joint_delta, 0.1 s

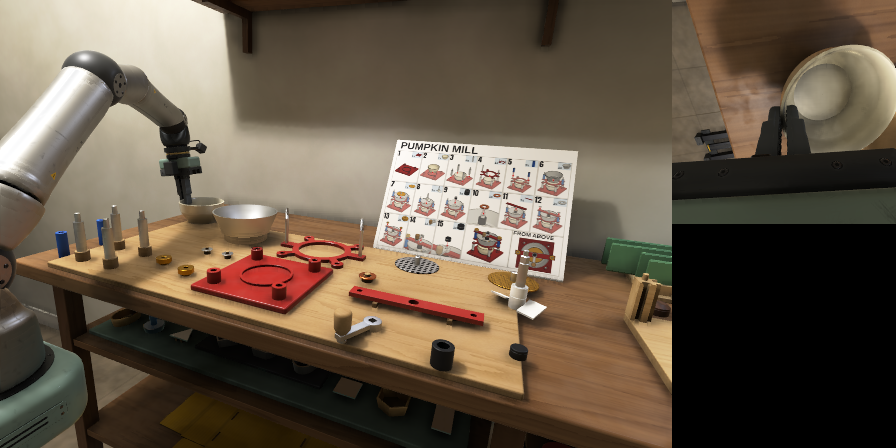R joints -13 41 13 67 -16 76 27, 634 186 875, 0 -14 -99, 0 -99 14, 5. Torso joints 358. Base. Camera -201 -626 1117, 89 36 -26, 39 -92 5

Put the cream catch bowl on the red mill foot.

R501489501510501500500495
